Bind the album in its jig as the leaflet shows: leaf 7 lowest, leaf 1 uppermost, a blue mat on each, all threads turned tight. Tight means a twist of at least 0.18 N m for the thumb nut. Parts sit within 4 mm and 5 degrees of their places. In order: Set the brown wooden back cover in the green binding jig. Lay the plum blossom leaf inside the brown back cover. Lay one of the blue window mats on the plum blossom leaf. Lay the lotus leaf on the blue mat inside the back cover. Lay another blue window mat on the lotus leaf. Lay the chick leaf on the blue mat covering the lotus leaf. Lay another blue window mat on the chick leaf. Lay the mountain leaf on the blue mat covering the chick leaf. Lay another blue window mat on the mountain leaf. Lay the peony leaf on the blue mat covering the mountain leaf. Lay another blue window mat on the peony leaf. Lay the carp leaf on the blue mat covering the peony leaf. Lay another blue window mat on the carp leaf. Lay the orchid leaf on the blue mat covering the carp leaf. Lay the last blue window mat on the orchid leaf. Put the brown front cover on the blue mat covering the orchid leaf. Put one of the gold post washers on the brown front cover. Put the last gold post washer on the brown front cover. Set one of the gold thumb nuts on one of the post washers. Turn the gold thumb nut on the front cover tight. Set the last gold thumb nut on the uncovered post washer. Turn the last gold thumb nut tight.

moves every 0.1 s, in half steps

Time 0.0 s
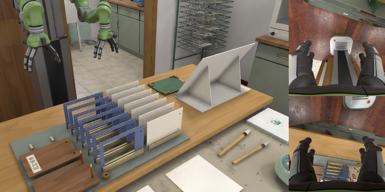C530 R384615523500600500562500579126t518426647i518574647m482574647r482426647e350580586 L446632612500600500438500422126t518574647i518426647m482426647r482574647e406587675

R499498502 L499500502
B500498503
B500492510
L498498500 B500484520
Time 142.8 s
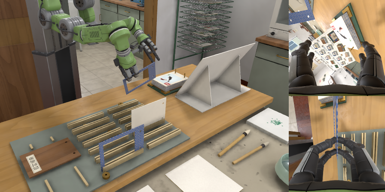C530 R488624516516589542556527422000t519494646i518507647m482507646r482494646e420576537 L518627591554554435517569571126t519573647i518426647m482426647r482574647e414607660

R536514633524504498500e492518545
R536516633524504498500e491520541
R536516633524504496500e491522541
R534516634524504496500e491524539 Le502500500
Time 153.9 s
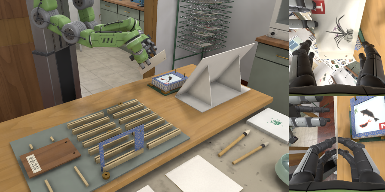C530 R503631569521572566553549430000t519494646i518507646m482507646r482493646e417585554 L518627591554553435517569570126t519574647i518426647m482426647r482574647e413606661

hold
hold
L505508488500502500500
L513516476
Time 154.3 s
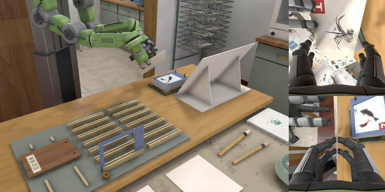C530 R503631569521572566553548430000t519494646i518507646m482507646r482493646e417585554 L519628589554553434518569570126t519574647i518426647m482426647r482574647e414607660

R498498500 L516518474500502502500
Rt500515492i500477486m500476487 L513518478
L508510484
L502504491t500497500i500503500m500503500r500498500
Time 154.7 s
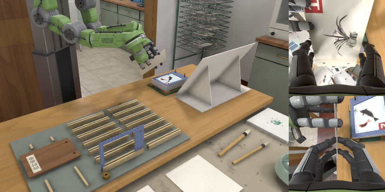C530 R503631569521572566553549430000t519494646i518507646m482506646r482493646e417585554 L522632585553554434517569570126t519573647i518426647m482426647r482573647e419608659

Lt500495500i500505500m500505500r500495500
Lt500495500
Lt500496500i500499500m500504500r500497500
Lt500499501i500504501m500504501r500497501
Lt500492503i500517504m500515504r500486504
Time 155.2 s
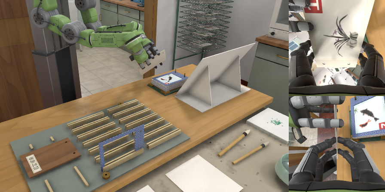C530 R503631569521572566553548430000t519494646i518507646m482506646r482493646e417585554 L521632585553554434517569570123t519569647i518429647m482430646r482569647e419608659

Lt500484504i500527505m500527505r500474505
Lt500481503i500528504m500530504r500470504
Rt500512494i500482491m500482491r500517491 Lm500529504r500471504
Rt500504498i500494497m500494497r500506497
R498496500t500499500i500501500m500501500r500499500
R498496499t500499500i500501500m500501500r500499500
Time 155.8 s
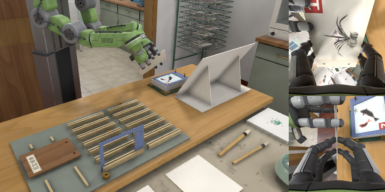C530 R503631569521572566553548430000t519492646i518508646m482508647r482492646e417585554 L521632585553554434517569570119t519567647i518432647m482433647r482567648e419608659

R497496497t500499500i500501500m500501500r500499500
R496492493t500498500i500502500m500502500r500498500
R493488487t500494500i500505500m500506500r500495500 L500500500
R490484465496500501500i500505500r500495500 L503500497503496505500
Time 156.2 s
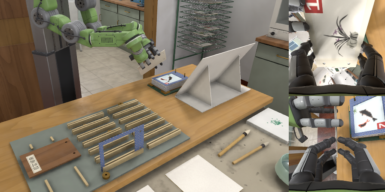C530 R502629567522572566553548430006t519489646i518511646m482511647r482489647e417584553 L522632585553554434517569570119t519567647i518432647m482433647r482567648e419608659

R483482438490500500500 L506502492509492512500
R480484408484500500500i500502500r500498500 L515508484516486523500
R478492390477500499500 L524514478522480532500
R479496378473498500500i500501500 L530514472528476539500
